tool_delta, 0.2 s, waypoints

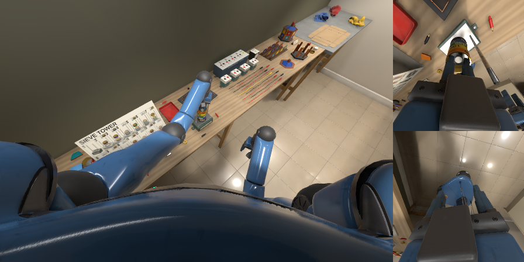R 309 741 270, 0 100 0, 88 0 -47, 69. L 38 664 537, 0 100 0, 98 0 -22, 22. Base. Camera 840, 0 87 48, 100 0 0

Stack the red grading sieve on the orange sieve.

R500500500 L500500488
